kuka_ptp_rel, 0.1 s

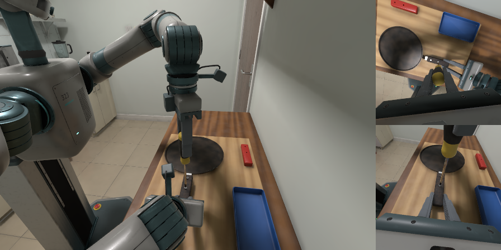R joints 73 81 -86 125 -69 44 -46, 473 -276 50, 19 68 -70, 97 -26 0, 29. L joints 118 -15 -99 75 120 -82 95, 487 -237 215, 0 0 -100, 15 -99 0, 29. Torso joints 605. Base. Camera 455 -623 505, 9 87 -49, 99 -12 -2

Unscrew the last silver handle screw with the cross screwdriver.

R: PTP_REL {A1 -0.10, A2 -0.01, A3 -0.07, A4 -0.01, A5 -0.06, A6 -0.13, A7 -0.08}
R: GRIP(0.4)
L: PTP_REL {A1 -0.90, A2 0.04, A3 1.06, A4 0.13, A5 -1.25, A6 -0.83, A7 -11.31}
L: GRIP(0.1)
SET_torso({t1 1.1})
